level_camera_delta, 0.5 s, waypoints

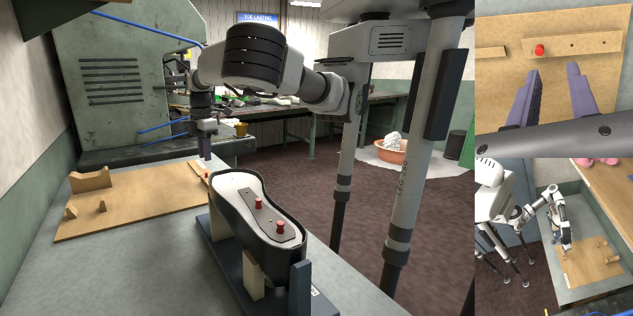R -112 252 744, 1 100 0, 55 -1 -84, 27. Base. Camera 366, -1 34 94, 100 3 0

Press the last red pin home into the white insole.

R493537521500502501500 B500500500
